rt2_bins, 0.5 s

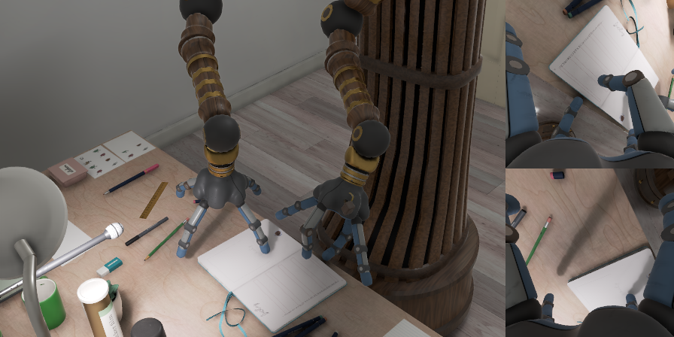R 710 -40 37, 1 -17 -98, -5 98 -17, 195, tips 0 -137 159, 138 0 162, 0 138 162, -137 0 162. L 651 214 39, 57 -11 -81, 80 -14 58, 50, tips 0 35 179, 144 0 160, 0 -35 179, -147 0 157. Camera 1474 898 1030, -57 -59 -57, -67 73 -10

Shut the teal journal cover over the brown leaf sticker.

0 128 128 121 128 127 128 0 128 128 128 128 128 128 128 128 128 128 128 128 136 126 127 128 126 128 190 128 128 128 128 128 128 128 128 128 128 128 128
